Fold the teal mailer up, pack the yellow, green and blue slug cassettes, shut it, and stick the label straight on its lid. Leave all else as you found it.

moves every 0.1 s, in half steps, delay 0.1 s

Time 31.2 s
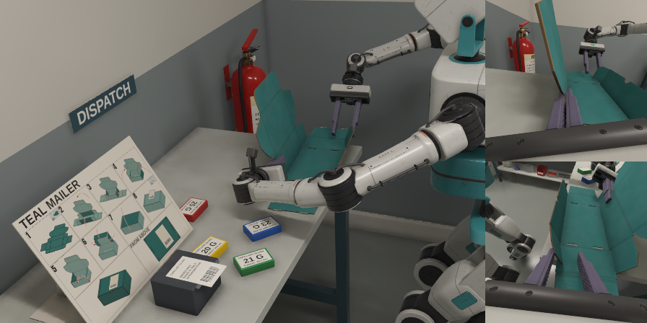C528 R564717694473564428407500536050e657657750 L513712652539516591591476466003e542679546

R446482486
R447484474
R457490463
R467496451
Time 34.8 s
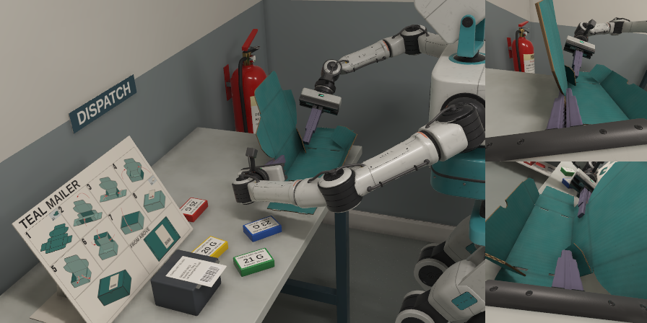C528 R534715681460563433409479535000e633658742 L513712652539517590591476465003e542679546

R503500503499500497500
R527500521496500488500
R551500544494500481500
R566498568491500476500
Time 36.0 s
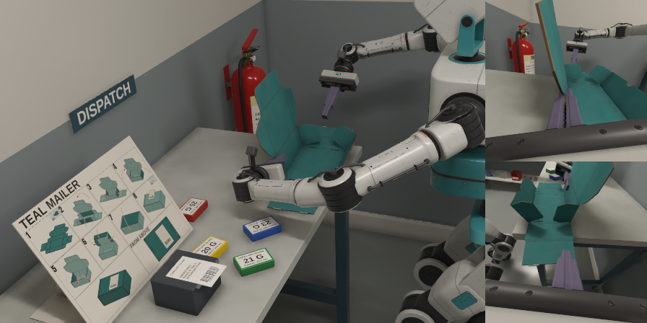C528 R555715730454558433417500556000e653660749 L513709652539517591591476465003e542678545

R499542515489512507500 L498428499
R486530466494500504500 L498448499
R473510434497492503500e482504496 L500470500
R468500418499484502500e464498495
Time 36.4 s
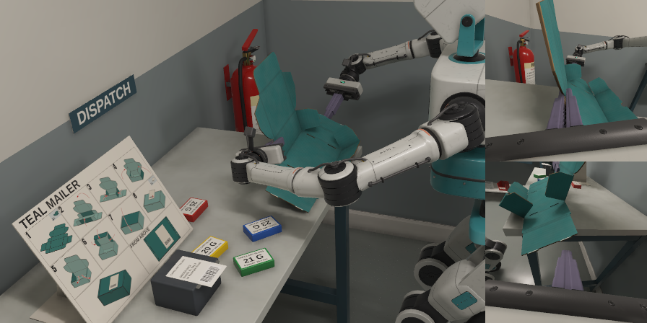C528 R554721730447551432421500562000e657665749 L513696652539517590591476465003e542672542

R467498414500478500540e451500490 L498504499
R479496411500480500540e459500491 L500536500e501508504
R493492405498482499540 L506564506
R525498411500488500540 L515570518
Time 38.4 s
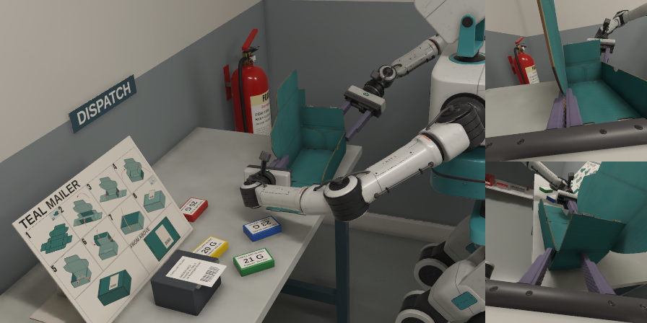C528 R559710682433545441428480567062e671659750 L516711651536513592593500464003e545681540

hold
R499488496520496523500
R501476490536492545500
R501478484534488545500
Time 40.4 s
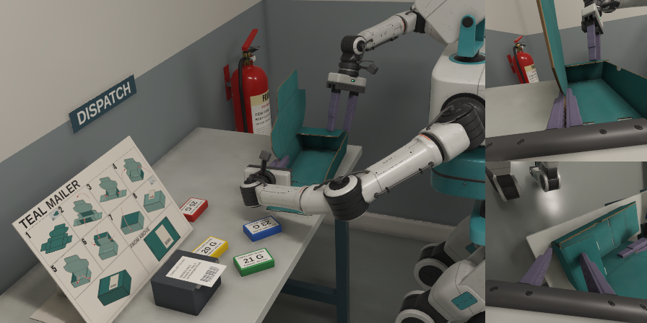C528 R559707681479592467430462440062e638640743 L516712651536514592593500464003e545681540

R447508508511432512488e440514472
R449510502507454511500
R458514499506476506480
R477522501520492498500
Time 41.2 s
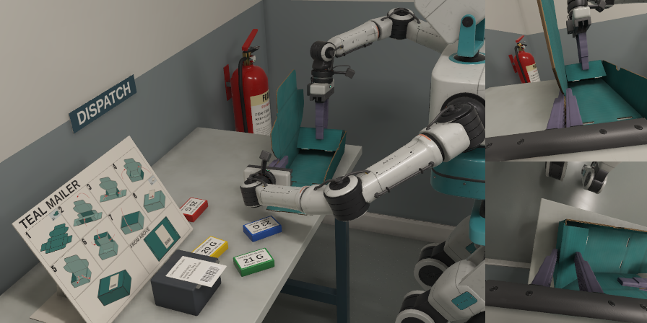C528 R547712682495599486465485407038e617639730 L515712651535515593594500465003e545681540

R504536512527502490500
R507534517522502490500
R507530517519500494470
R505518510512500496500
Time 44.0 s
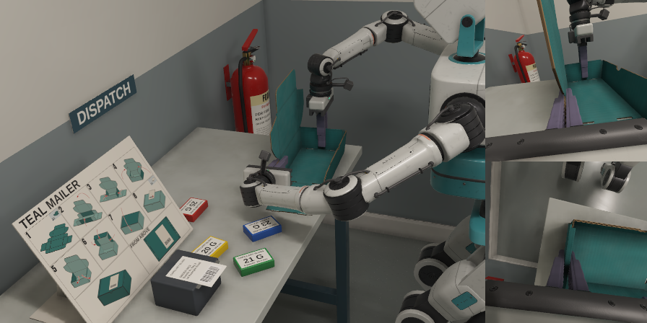C528 R548720686500600500465500407009e611639724 L515712651535515593594500465003e545681539

L500500500500500500540
L500500500500500500531
hold
hold
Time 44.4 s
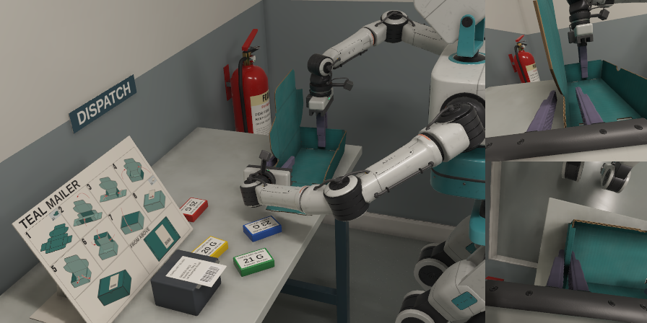C528 R548720686500600500464500407009e611639724 L515712651535515593594500465043e545681539

hold
hold
hold
L499508485485502506500
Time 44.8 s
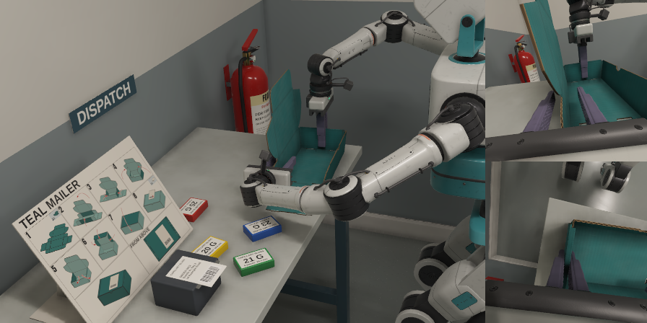C528 R548720686500600500464500407009e611639724 L515712651535515593594500465050e545681539

L494516460468502513500
L489518437456500517500
L485520417449500521500
L483516417450500519500
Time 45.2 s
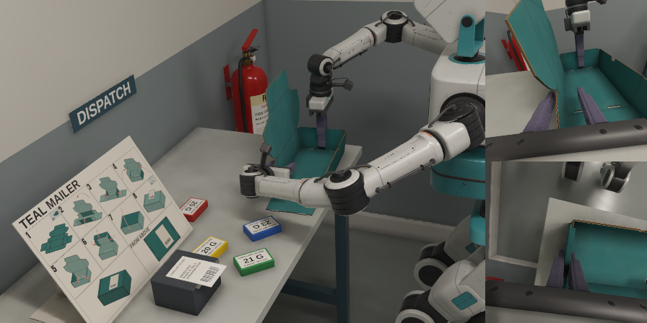C528 R548720686500600500464500407009e611639724 L514714643533536587593500464050e544672534

L484512432460500514500
L501508452474502508500
L523502470
L543498485497500501500
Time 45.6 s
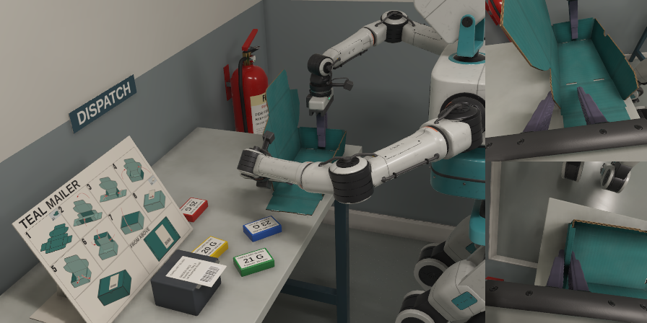C528 R548720686500600500464500407009e611639724 L512717628528563572593500464050e546662527

L551496493
L554496507
L553498519e505490491
L546498532
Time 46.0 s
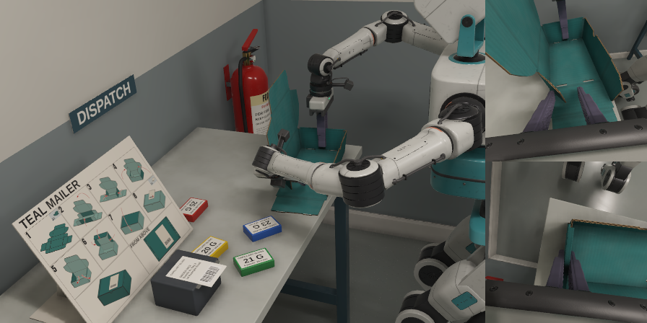C528 R548720686500600500465500406009e611639724 L522716626527564572594500465051e550661520

L539498542
L526500549
L512500552
L501500555
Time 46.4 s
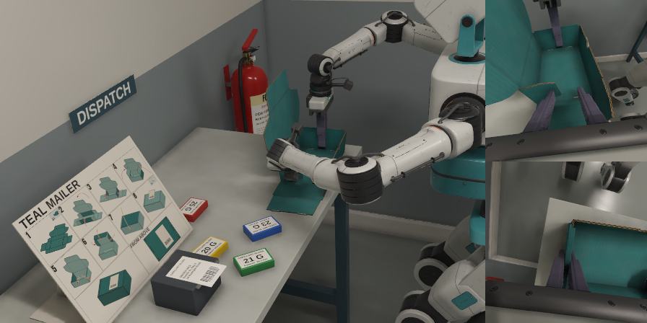C528 R548720686500600500464500407009e611639724 L530716635527564572594500465050e549660522

L487502553
L481502519
L485502468500500500460
L486500422500500500460
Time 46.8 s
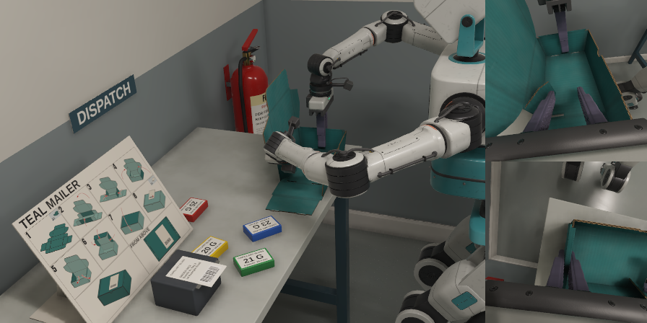C528 R548720686500600500464500407009e611639724 L528717644528564571593500464050e544660530

L487500397502500501460
L496500391500500500460
L506500392
L531502405
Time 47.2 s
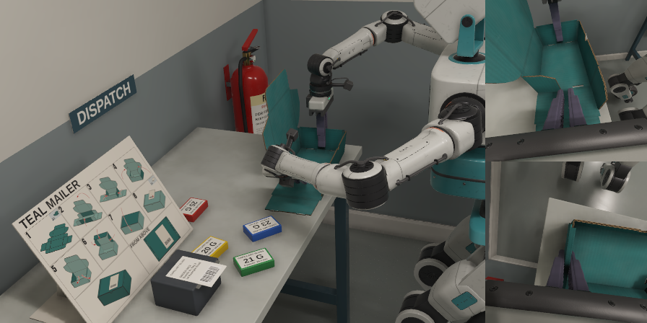C528 R548720686500600500464500407009e611639724 L526717624527564572594500465010e553660516

L563506422
L578504454
L573504490
L553502524
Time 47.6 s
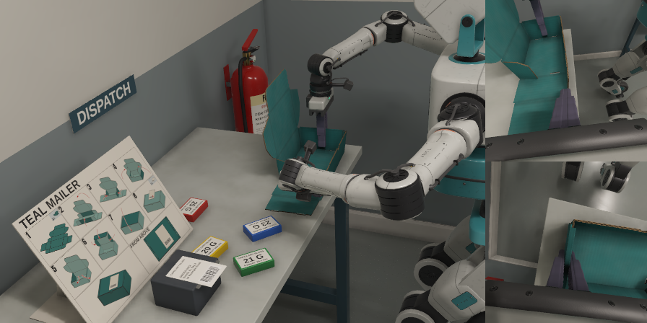C528 R548720686500600500464500407009e611639724 L538717607527564572594500465000e567658502

L531502546
L502498545
L472496527e467496525
L454494519e468494527
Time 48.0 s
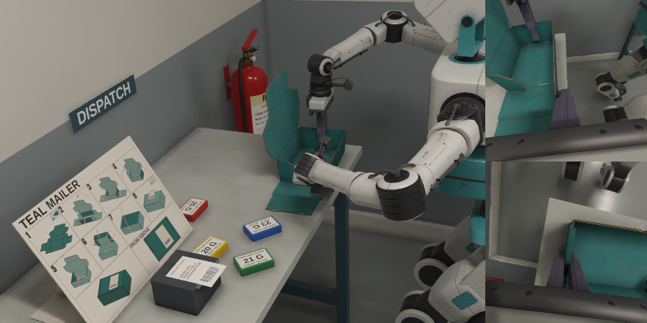C528 R548720686500600500464500407009e611639724 L545718615527565571593500464000e565659504

L451494526e464500534
R500500500500500500500 L459494541e462506538
L470494553
L485496558
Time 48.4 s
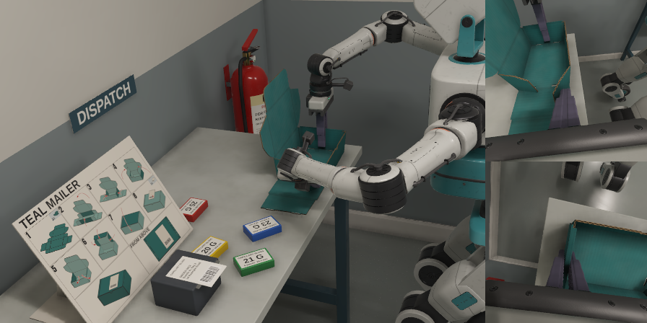C528 R548720686500600500463500407009e611639724 L535716621528565571593500464000e557659511

L498496558
L510496554
L521500547
L529502539502500501500
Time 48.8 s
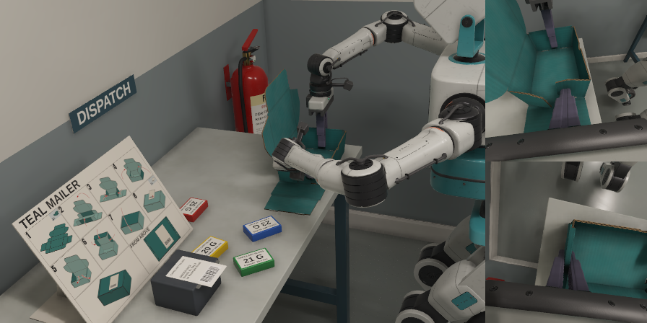C528 R548720686500600500463500407009e611639724 L534716633528565571593500464000e550660520

L539502530
L534502519
L516502509
hold
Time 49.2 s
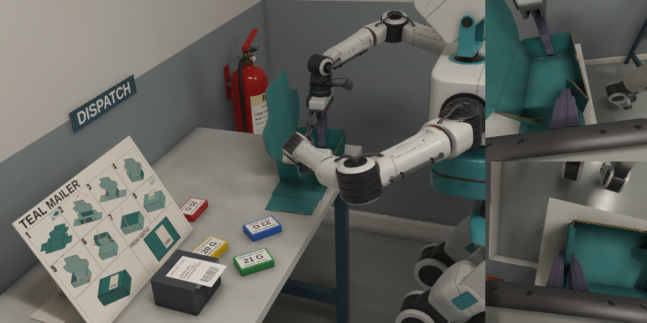C528 R548720686500600500464500407009e611639724 L541716640528564571593500464000e549660522

hold
hold
L503498503
L511484525503500499500
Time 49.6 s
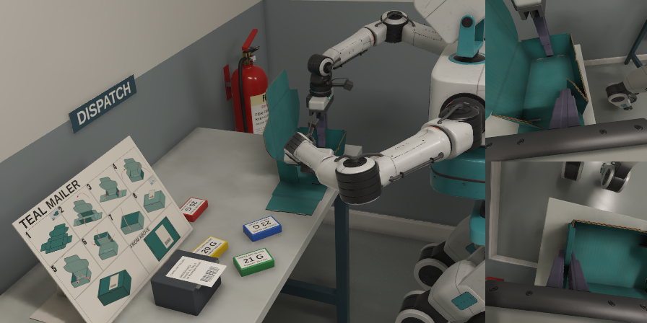C528 R548720686500600500464500407009e611639724 L542716640528564572593500464000e549660522

L521466553505500497500e481490532
L530450575508500496500e473480544
R500500500 L538444588509500497500
L540450595509500497500
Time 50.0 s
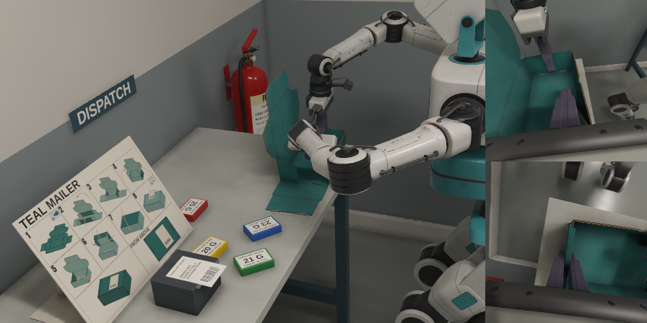C528 R548721686500600500464500407009e611640724 L547708653529561574593500464000e545657529

L539458599
L539474599
L536486596
L527498572
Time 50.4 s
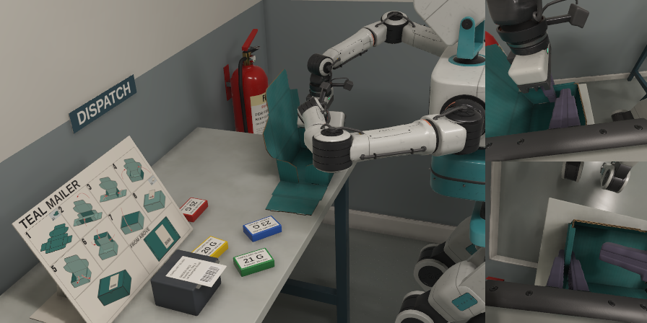C528 R548720686500600500464500407009e611640724 L556700675530558576593500463000e538653546

L515506543
L505504516
L501500504
L500500500
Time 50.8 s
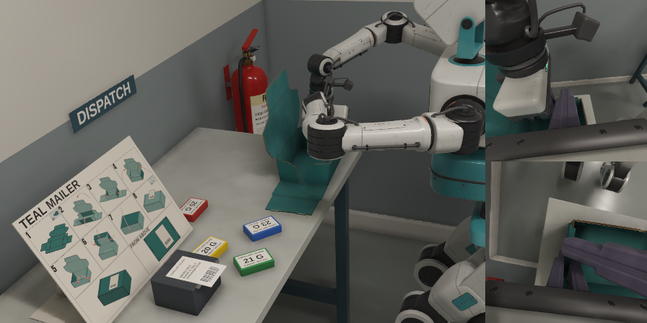C528 R548720686500600500464500407009e611640724 L559701683530558576593500464000e537652557

hold
L501502498
L501508498
R500500500 L500516500
R500506500 L498522499
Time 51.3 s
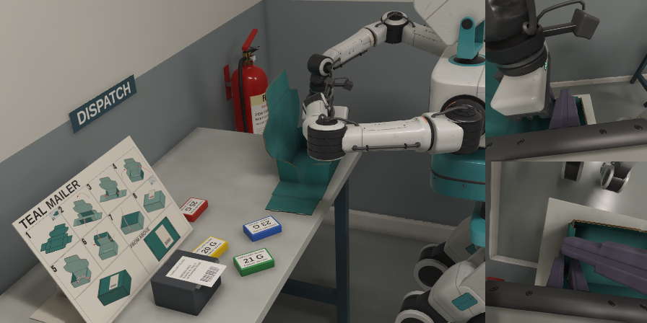C528 R548720686500600500464500407009e611640724 L559702683529558576593500464000e537652557

R500512500 L499524497
R502512501 L499530496
L498534493
L497534491
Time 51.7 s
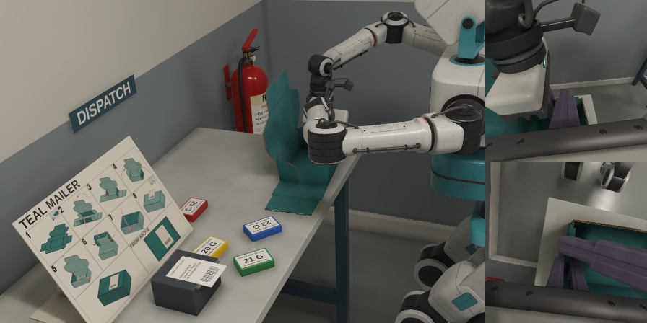C528 R548721686500600500464500407009e611640724 L559703684529555578593501464000e536654557

R502512501500500500504
hold
R502512501498500499506
hold
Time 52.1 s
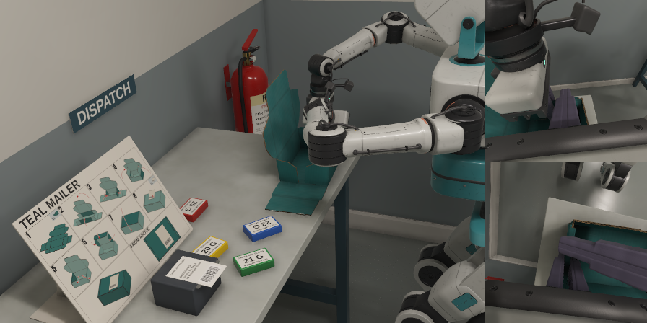C528 R548721685500600500464500407015e611640724 L559703684530554579593501464000e536656557

R499504504500500500500
L497532489491500501500
hold
hold
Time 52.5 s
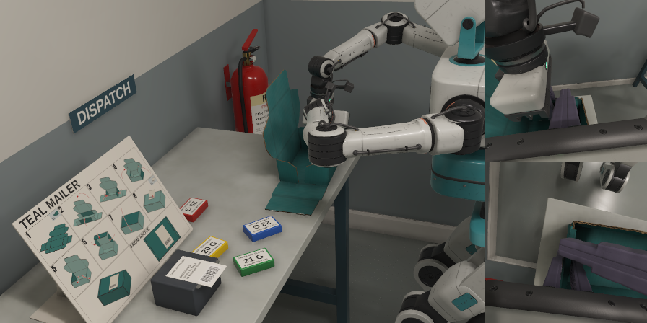C528 R548722685500600500464500407015e611641724 L559703684529554579593502464000e537656557

R497502501500500500493 L496522488
L496512486
L497504489
L498498493
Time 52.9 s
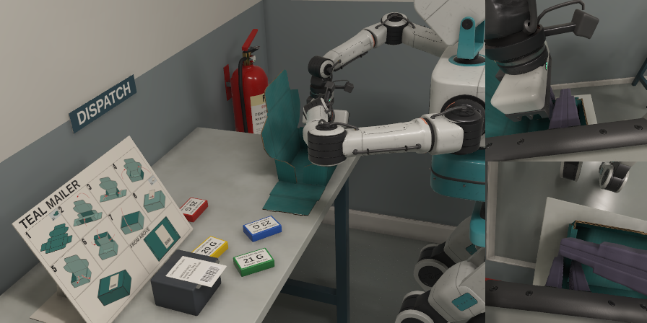C528 R548722685500600499464499407009e611641724 L559703683530555578593501464000e537655556

R501500504
hold
R500500500500500500497 L498512499
L497520497
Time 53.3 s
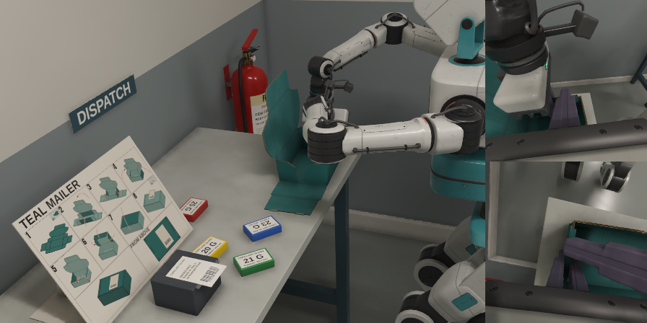C528 R548722686500600500464500407009e611641724 L559703682529557577593500464000e537653556

L496528492
L496538492
L497540491
R500500500500500500505
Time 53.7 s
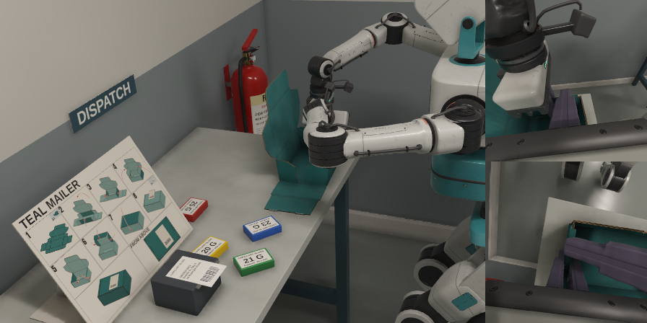C528 R548722686500600500464500407008e611641724 L559703682530554579593502464000e537655555

hold
R500500500500500500506
hold
L496538492
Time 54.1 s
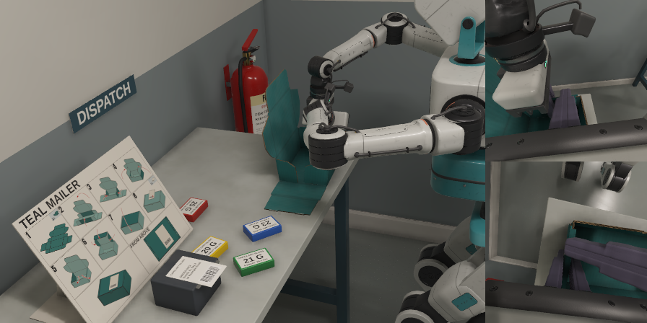C528 R548722686500600501464501407014e611641724 L559703682530554579593502464000e537656555

hold
hold
hold
hold
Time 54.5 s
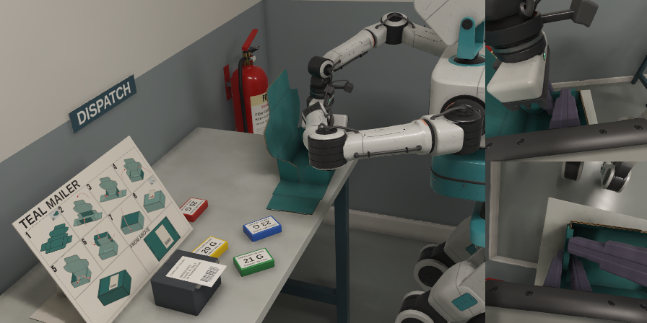C528 R548722686500600500464500407015e611641724 L558706681530556578593501464000e537657555

hold
R497500495 L500520500
R496500492 L501524498
R496500492 L501530498
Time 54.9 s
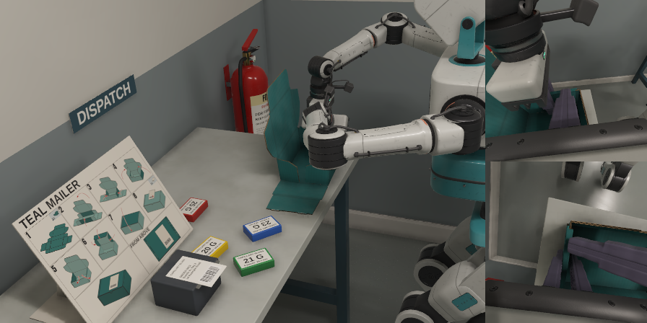C528 R548722686500600501464501407015e611641724 L558706681529556578593501464000e537656555

R497500491 L501532498
L501534498
hold
hold
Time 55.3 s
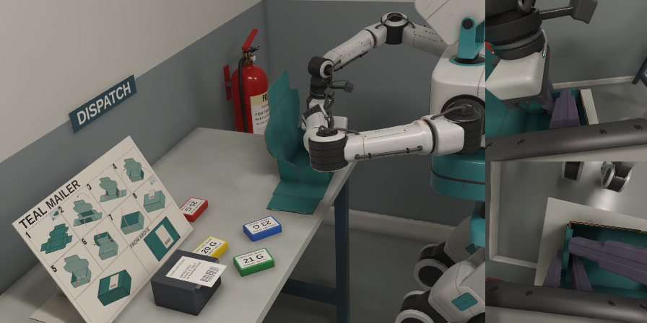C528 R548722686500600501464501407016e611641724 L558707681529555578593502464000e537658554

L502530501
hold
hold
hold
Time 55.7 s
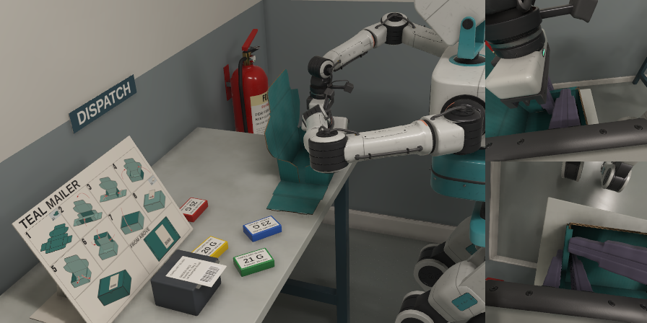C528 R548722686500600501464501407016e611641724 L558707681529555578593502464000e537658554

R496500492
hold
hold
hold
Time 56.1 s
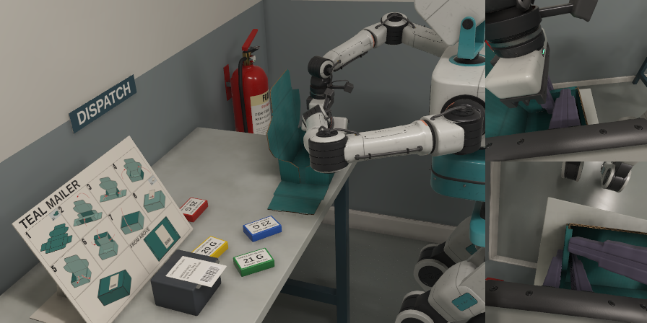C528 R548722686500600501464501407016e611641724 L558707681529555578593502464000e537658554

hold
hold
hold
hold
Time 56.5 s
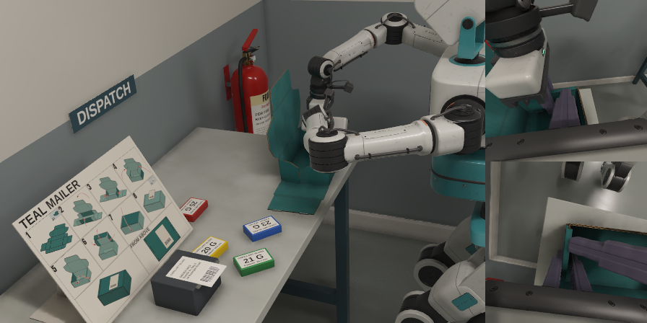C528 R548722686500600501464501407016e611641724 L558707681529555578593502464000e537658554

hold
R499500497498496499500 L499494510492498499500
R501498504498494499484 L494464511492496499500
R501498504500496500500 L481450481
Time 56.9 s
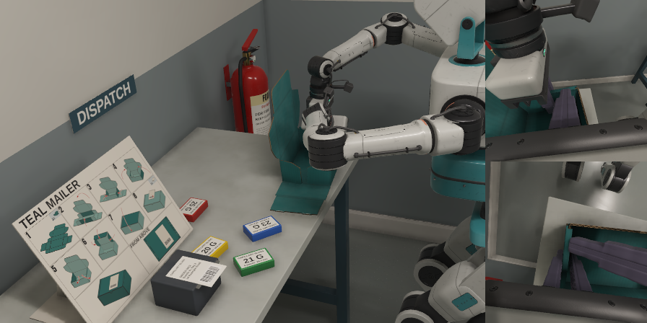C528 R548722685500600500466500406014e611641724 L557706682529557577594500465000e537657555

L469464435500498500500
L456482403e522500402
L452496390e530512394
L451500385
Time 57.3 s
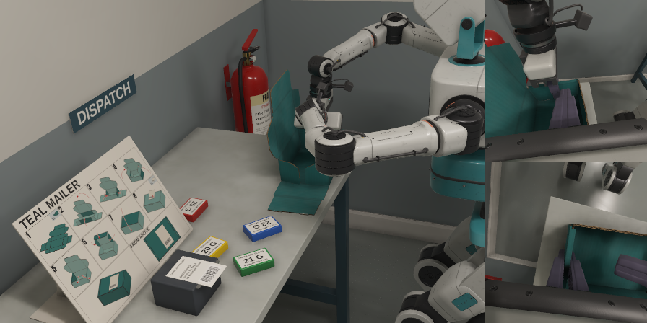C528 R548722686500600500467500406009e611641725 L550699666527557578594500467000e539654543

L452502383
L454502384
L452502383
L452506383
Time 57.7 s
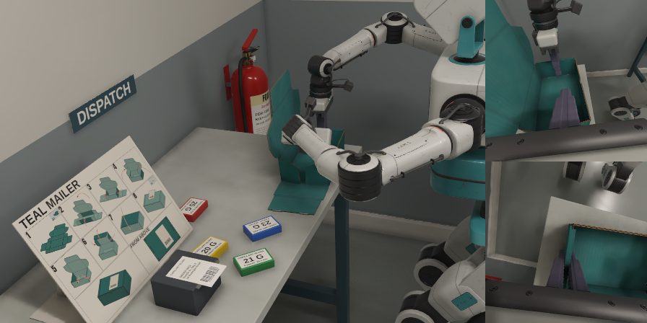C528 R548722686500600500467500406009e611641725 L539699641527557578594500467000e549657522

L449512385
L449520386
L449526386
L450532389
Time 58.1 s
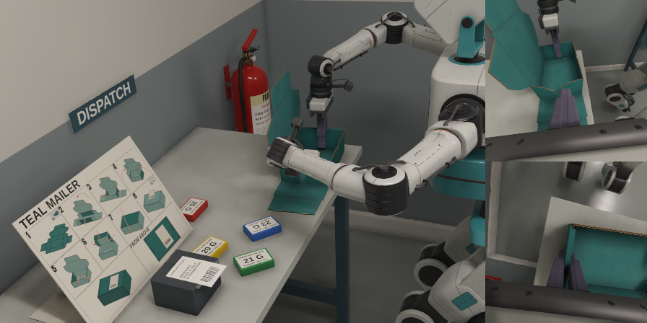C528 R548722686500600500467500406009e611641725 L528702616527557578594500467000e560659509

R500498500 L451538391
R500480500 L455554399500500500500
R500458500 L463568414503500499500
R500446500 L480568451508500496500
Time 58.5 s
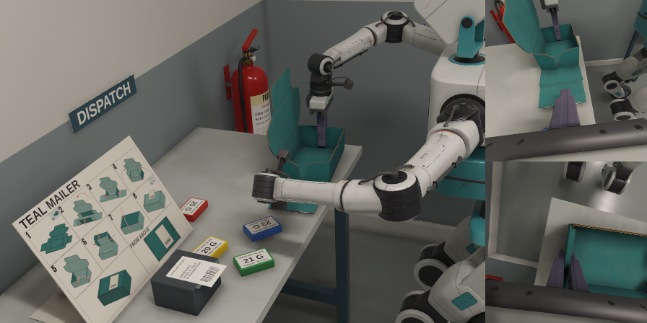C528 R548719686500600500467500406009e611640725 L518711593528556578594500467000e565660504

R500446500 L497558495509500497500e486514512
R500460500 L513534536507500498500e486508512
R500478500 L523510564504500499500e491502508
R500490500 L530502581
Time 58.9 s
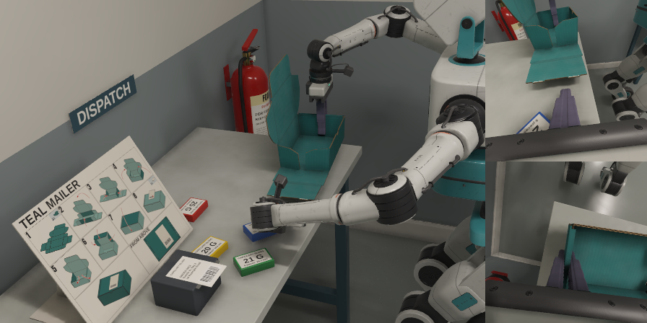C528 R548709686500600500467500406009e613635724 L519721594529550581594500466000e562663506

R500502500 L530496588500500500540
R498528499 L525494586500500500540
R500552500 L519496578500498500540
R500558500 L507496555497498501540
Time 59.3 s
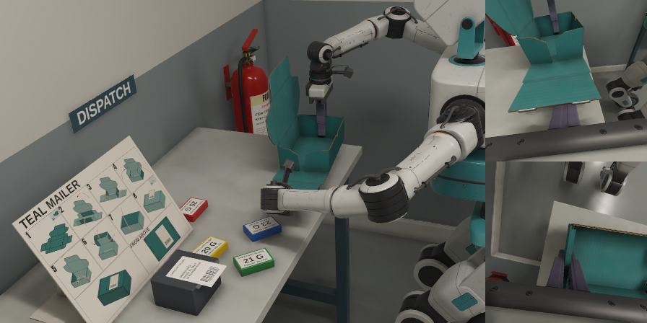C528 R548712686500600500466500406009e612636724 L525721613529550582594500466000e559664510

R500550500 L494492532496500501540
R500532500 L487476525495500503540
R502518501 L491460527494500504525
R502508501 L509456530494504511500
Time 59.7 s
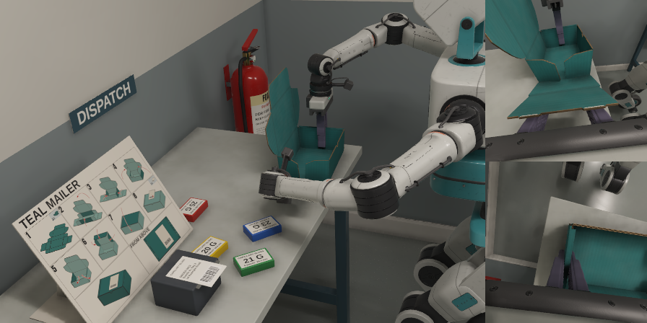C528 R548721686499600498466497406009e612642725 L523718620528553580594500467066e555664514

L523458539497510516500
L531468548505524531500e483486520
L529478552509536543500e479488525
Re474488470 L525486540507528532500
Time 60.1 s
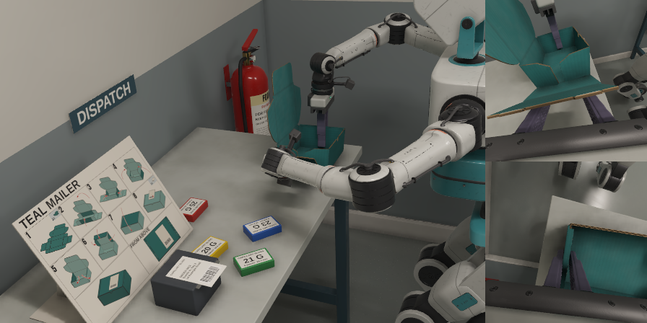C528 R548721688497600495465494406015e615643728 L525712625525559577590516459067e554660515

L525490531504518512500
hold
hold
hold
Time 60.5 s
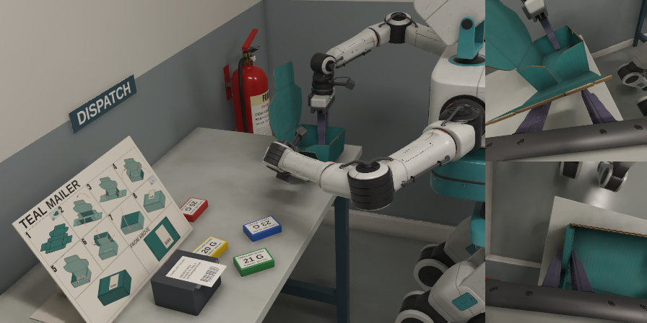C528 R548722689497600495465494407017e615642729 L525711627523561576586524455066e553659515

hold
hold
hold
hold
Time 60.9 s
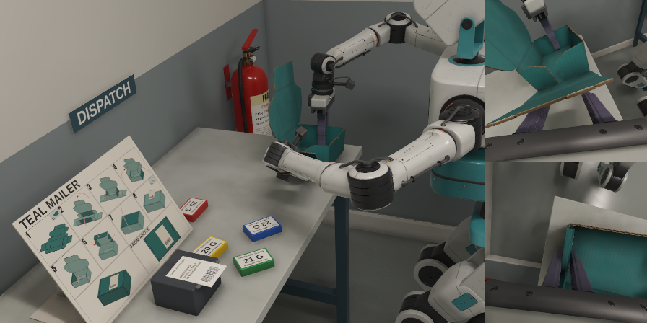C528 R548722689497600495465494406017e615642729 L525711627523561576586524455066e553659515

hold
hold
hold
hold
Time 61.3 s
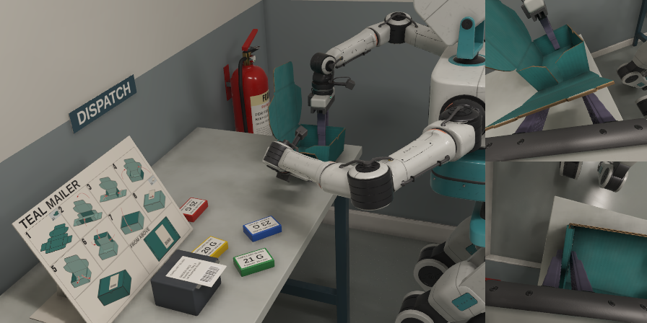C528 R548722689497600495465494406017e615642729 L525711627523561576586524455066e553659515

hold
hold
hold
hold
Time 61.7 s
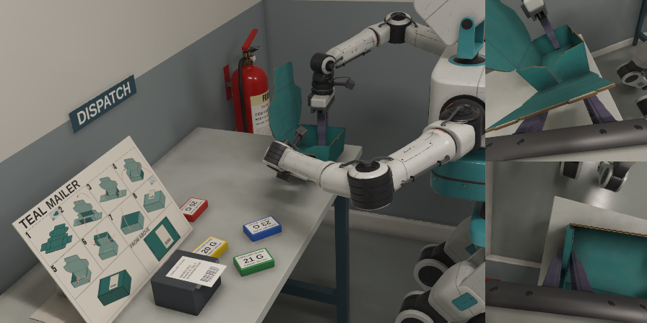C528 R548721689497600495465495406017e615642729 L525711627522562576586524455066e553659516

hold
hold
hold
hold
